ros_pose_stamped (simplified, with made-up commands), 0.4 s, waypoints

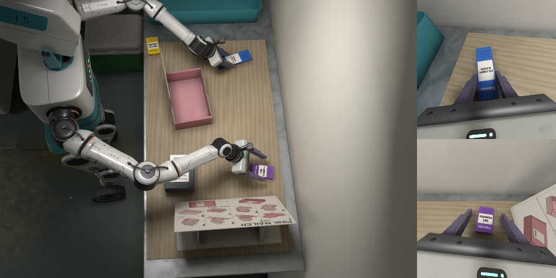R 749 -419 72, 67 -23 -71, -32 -95 0, 86. L 733 128 39, 60 11 -79, 17 -98 0, 54. Base. Camera 380 -797 1616, 11 33 -94, 98 -20 4
right_pose: {position: {x: 0.7491, y: -0.4193, z: 0.0720}, orientation: {x: 0.911, y: -0.152, z: 0.378, w: 0.064}}
right_gripper: {position: 0.0859}
left_pose: {position: {x: 0.7329, y: 0.1279, z: 0.0388}, orientation: {x: -0.942, y: -0.083, z: -0.323, w: 0.030}}
left_gripper: {position: 0.0538}
base: {forward: 0.0000, left: 0.0000, turn_left: 0.000}

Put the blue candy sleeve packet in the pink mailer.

right_pose: {position: {x: 0.7480, y: -0.4192, z: 0.0722}, orientation: {x: 0.911, y: -0.152, z: 0.378, w: 0.064}}
left_pose: {position: {x: 0.7072, y: 0.1026, z: 0.0988}, orientation: {x: -0.942, y: 0.091, z: -0.321, w: -0.032}}
left_gripper: {position: 0.0520}
base: {forward: 0.0000, left: -0.0001, turn_left: 0.000}
